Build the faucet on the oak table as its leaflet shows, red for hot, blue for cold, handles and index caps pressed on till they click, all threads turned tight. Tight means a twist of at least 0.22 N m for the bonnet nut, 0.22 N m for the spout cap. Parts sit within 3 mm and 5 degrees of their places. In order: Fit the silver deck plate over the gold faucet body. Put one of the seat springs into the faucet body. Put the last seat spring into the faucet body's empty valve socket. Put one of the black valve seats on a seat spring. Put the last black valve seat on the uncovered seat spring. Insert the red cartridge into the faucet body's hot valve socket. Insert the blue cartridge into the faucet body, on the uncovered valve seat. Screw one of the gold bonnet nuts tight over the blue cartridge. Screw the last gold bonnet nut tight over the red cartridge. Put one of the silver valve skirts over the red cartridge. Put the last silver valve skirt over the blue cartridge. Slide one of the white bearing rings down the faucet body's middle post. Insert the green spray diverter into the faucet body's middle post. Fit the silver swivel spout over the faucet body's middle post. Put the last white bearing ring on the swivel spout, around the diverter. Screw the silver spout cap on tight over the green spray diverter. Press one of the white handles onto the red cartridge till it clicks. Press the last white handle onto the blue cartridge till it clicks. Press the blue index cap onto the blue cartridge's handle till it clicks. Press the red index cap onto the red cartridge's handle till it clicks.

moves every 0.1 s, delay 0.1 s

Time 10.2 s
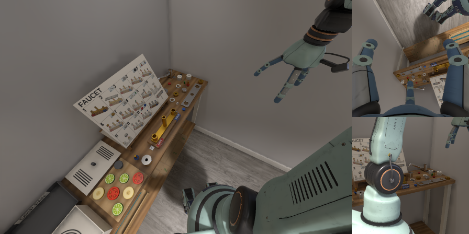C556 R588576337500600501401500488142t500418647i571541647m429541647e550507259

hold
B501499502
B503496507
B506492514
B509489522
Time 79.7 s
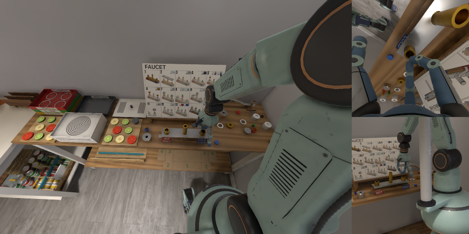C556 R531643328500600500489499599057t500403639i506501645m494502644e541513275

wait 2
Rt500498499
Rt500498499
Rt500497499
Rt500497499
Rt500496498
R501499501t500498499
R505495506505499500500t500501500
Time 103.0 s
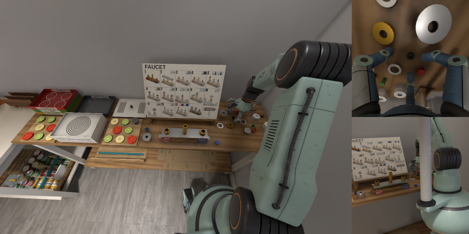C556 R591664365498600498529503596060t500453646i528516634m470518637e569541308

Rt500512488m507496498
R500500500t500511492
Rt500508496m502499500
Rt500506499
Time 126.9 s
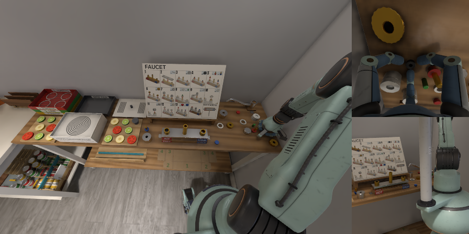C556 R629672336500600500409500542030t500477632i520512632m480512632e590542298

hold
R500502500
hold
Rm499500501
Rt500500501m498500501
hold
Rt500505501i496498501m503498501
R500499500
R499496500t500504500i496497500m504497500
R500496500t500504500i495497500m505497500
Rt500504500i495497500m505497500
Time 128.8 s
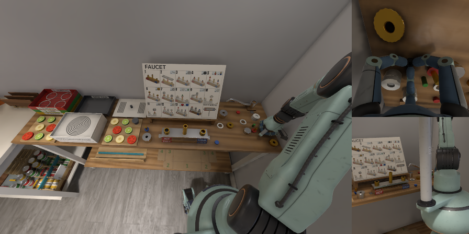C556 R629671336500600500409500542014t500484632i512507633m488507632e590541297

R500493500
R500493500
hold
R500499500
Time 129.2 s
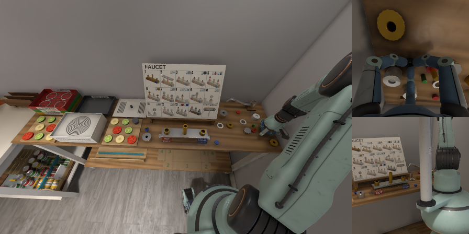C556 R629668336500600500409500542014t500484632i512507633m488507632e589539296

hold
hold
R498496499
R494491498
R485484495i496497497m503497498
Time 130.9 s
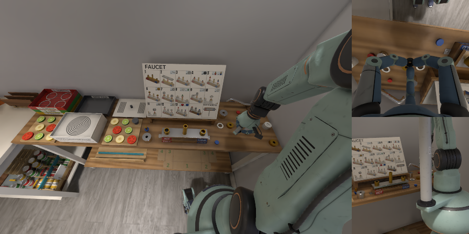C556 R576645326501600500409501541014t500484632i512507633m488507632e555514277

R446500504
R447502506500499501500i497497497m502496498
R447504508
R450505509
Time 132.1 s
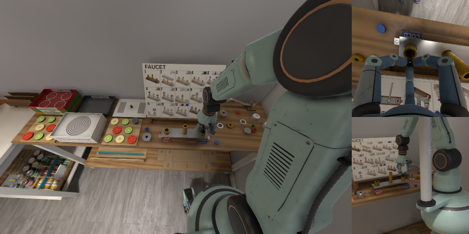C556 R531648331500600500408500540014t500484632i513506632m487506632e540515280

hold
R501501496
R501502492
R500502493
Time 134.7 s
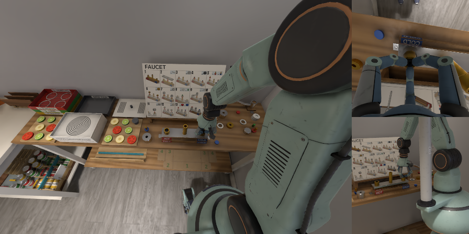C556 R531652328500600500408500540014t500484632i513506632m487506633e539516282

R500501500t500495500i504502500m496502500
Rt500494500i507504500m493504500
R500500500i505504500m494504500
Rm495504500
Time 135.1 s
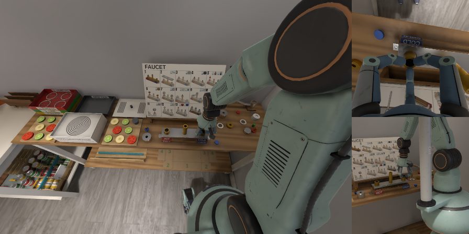C556 R531652328500600500408500540021t500480632i516508632m484508632e539516282

hold
R500499500i501501500m500501500
R500496500
R500492500
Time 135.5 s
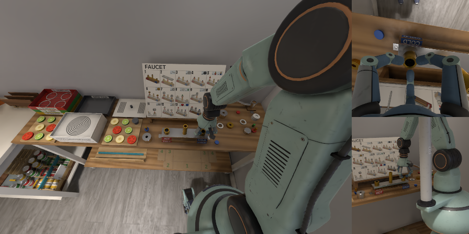C556 R531652328500600500408500540029t500477632i519510632m480512632e539516282

R500488500
R500488500
R500491500
R500495500
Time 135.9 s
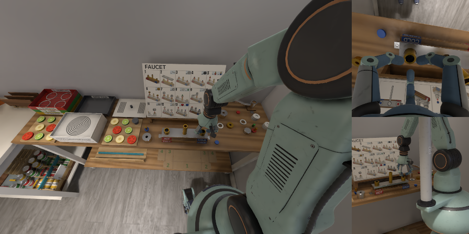C556 R531647328500600500408500540029t500477632i520511632m480512632e540514278

hold
hold
hold
R500498500
R500496500
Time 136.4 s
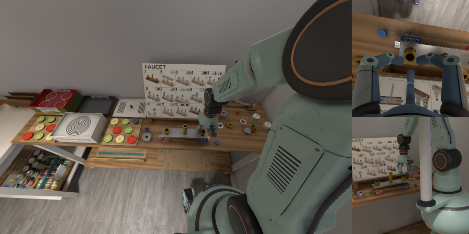C556 R531646328500600500408500540029t500477632i520511632m480512632e540514277

R500495500
R500496500
R500498500
hold
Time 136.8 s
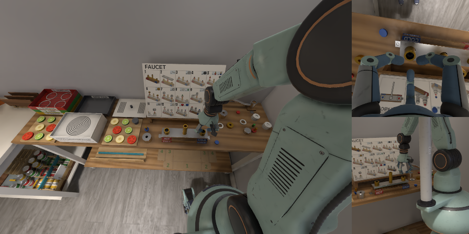C556 R531644328500600500408500540029t500477632i520511632m480512632e540513276

hold
Rt500498503i502502503m498501503
Rt500486511i513508511m487507511
Rt500469515i531519516m469518516
Rt500455512i544525511m456525511
Rt500457504i538522503m462522503
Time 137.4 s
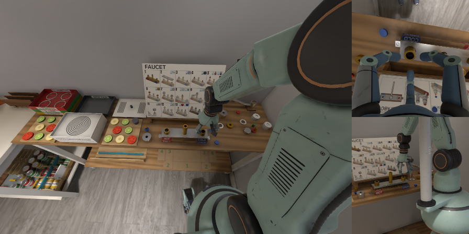C556 R531644328500600500408500540059t500463643i533519644m468519643e540513276

Rt500471499m477513498
hold
Rt500495498i503502499
Rt500499499
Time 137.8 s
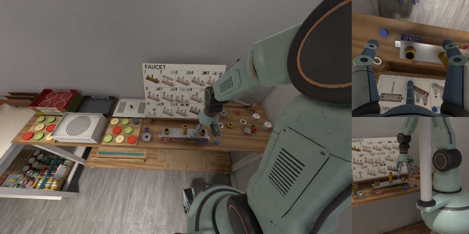C556 R531644328500600500408500540142t500419648i570540647m430540647e540513276

R502500500t500512500i490494500m510494500
R507500499t500513500i490494500
R515500498t500511499i491495499m509495499
R524500497t500507499i492495499m508495499
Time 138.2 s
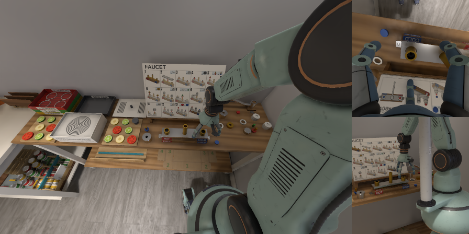C556 R533644328500600500408500540128t500428647i562536647m438536647e541513276

R532501497500501500500t500505500i491495500m509495500
R536501496t500505500i490494500m510494500
R538501496t500505500i490494500m510494500
R538502498t500507500i490494500m510494500
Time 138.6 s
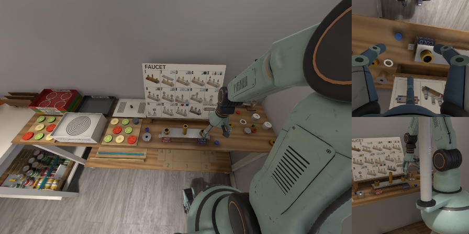C556 R545645326499600500409499541107t500436647i552530647m448530647e545512275

R537504501t500508500i490494500m510494500
R537506504500501499500t500508500i490494500m510494500
R537507506t500508500i490494500m510494500
R537507507t500508500i489494500m510494500
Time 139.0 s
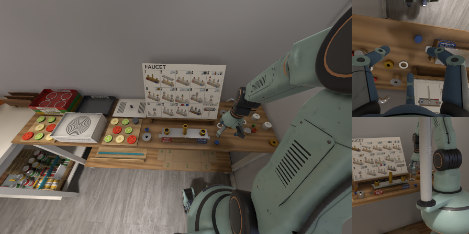C556 R562646327499600500409499541083t500445647i540523647m460523647e551514277

R537507507500501499500t500509500i489494500m511494500
R537507508t500512500i489494500m511494500
R536507508t500512500i489494500m511494500
R536507507500501500500t500512500i489494500m511494500
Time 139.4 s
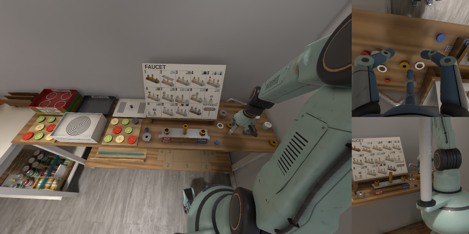C556 R579649330500600500409500542056t500456647i528516647m472516647e558517283

R537507507t500512500i495497500m505497500
R538506508t500512500i496497500m505497500
R537505509t500512500
R536504509t500504498i491495497m509495497
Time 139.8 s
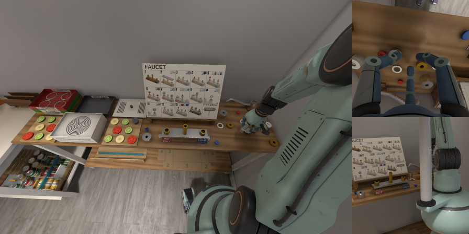C556 R595652334499600500410499543032t500472647i519511647m481511647e567522288

R536504508t500504500i499500500m501500500
R534504507
R527503506i503502501m497502501
R518502505
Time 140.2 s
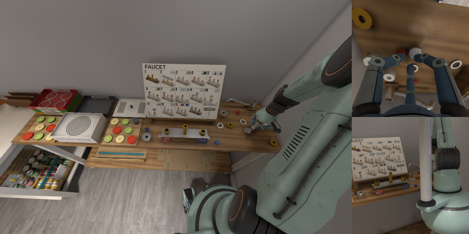C556 R610654337499600499410500543022t500479647i516509646m485509646e575527291

R509501502t500501500
hold
R501500500
R500500500
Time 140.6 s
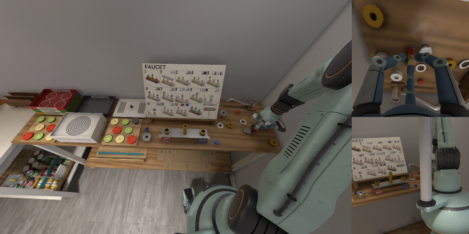C556 R616654339500600500410500543024t500480647i517510647m483510647e578529292

hold
R500503500
R500507500
R500512500
R500516500
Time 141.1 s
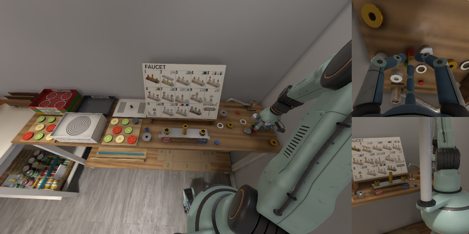C556 R616657339500600500410500543024t500480647i517510647m483510647e578530293

R500515500
R499511499
R500505500
R500502500
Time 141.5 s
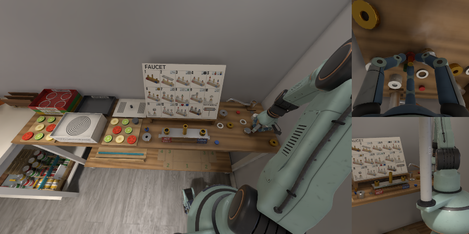C556 R616662338500600500410500543024t500480647i517510647m483510647e580533296

hold
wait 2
Rt500505500i495497500m504497500
hold
Rt500505500m504497500
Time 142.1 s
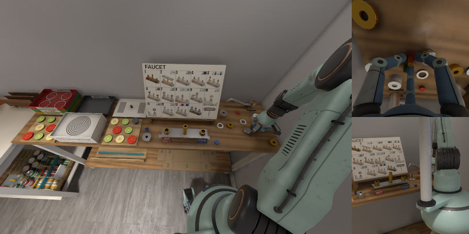C556 R616662339500600500410500543019t500483647i515509647m485509647e580533296

Rt500505500i495497500m505497500
Rt500505500i495497500m505497500
Rt500505500i495497500m505497500
Rt500502499i497498498m503498498
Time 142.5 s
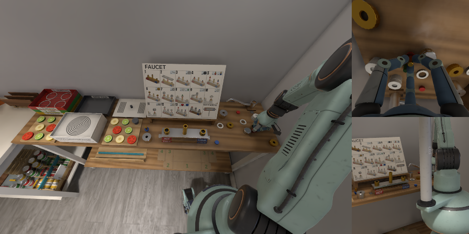C556 R616662339500600500410500543009t500488647i511506648m489506648e580533296

Rt500506496i492495494m508495494
Rt500510494i487492491m513493491
Rt500511494i486492491m514492491
R500498500
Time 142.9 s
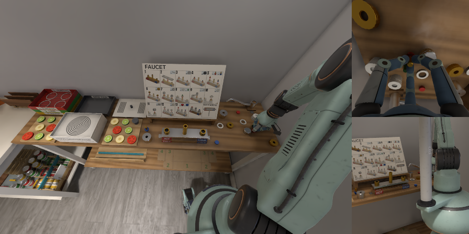C556 R616662339500600500410500543007t500489646i510506646m490506646e580533296

R500496500m513493492
R497492500i487493492
R491487499
R481482498
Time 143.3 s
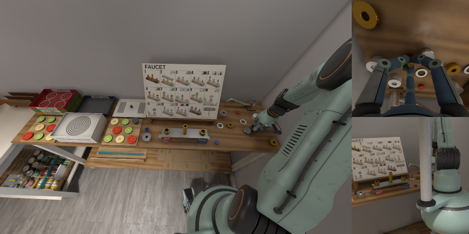C556 R615660338500600500410500543007t500489646i510506646m490506646e579532295

R470480497
R460480496
R454480495
R452481495
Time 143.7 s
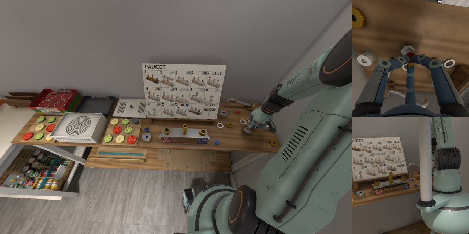C556 R600651337500600500410500543007t500489646i510506646m490506646e570525290

R451481495
R451483496
R450485498
R449488500
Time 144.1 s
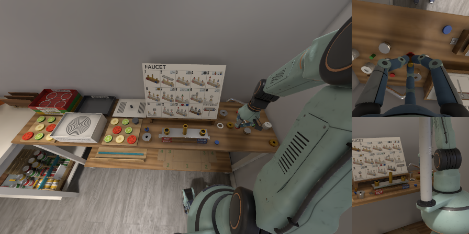C556 R579643335500600500410500543007t500489646i510506646m490506646e558517282

R448491502
R448494504
R447495505500499500500
R447495505
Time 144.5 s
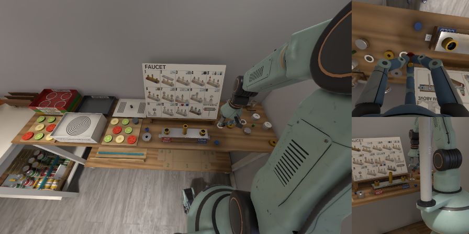C556 R556640336501600500410501543007t500489646i510506646m490506646e549514277

R447495505
R448495504
R448495505499499501500
R448495505
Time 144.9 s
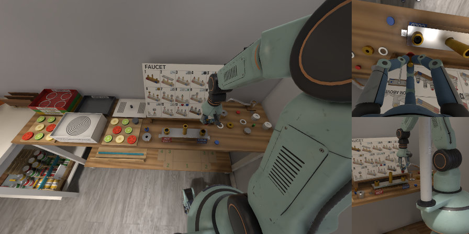C556 R532637337501600500409501542007t500489646i510506646m490506646e542513276

R448495505500499501500
R448495505
R447496504
R448498502
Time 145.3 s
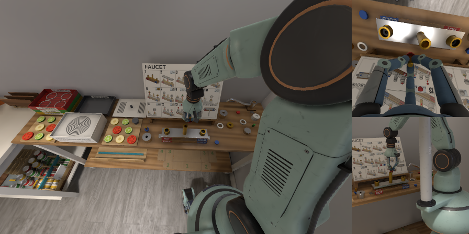C556 R510635339501600500409501541007t500489646i510506646m490506646e534515278

R449502498
R453506494
R459510489500501501500m512492493
R468511488500502501500
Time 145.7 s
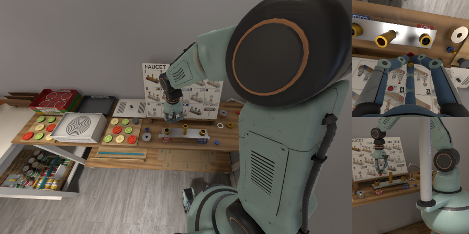C556 R488636337501600500409501541007t500489646i510506646m490506646e526518281

R478509490
R488505494
hold
hold
